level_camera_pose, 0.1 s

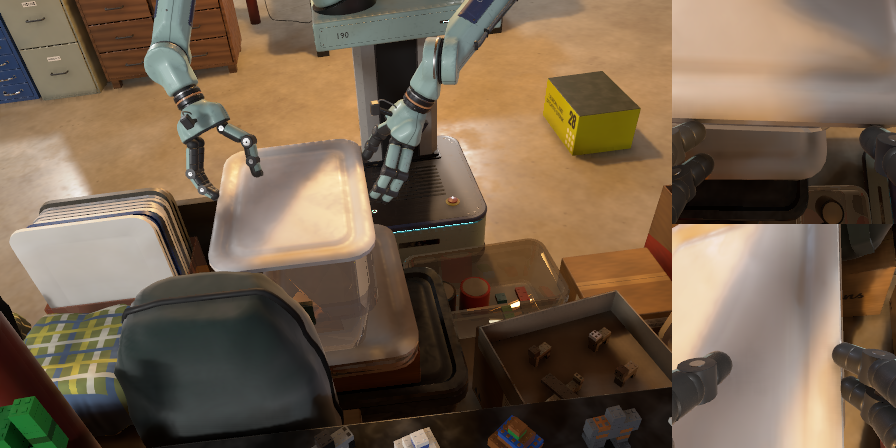R -296 658 981, 37 81 -46, -92 40 -5, 86, tips 0 -55 177, 15 49 178, -15 58 178. L 5 694 1013, -52 85 -1, -14 -7 99, 125, tips 0 75 177, 15 -74 178, -15 -72 178. Camera 1456, -7 63 77, 99 11 0
R426664495537581454408540495086t500500500i500500500m500500500 L501674503448585499486493599125t500500500i500500500m500500500

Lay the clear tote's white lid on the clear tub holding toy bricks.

R431665496541579455410544495070i500495500m500455492 L499673504447585498486493599110t500495501i500506501
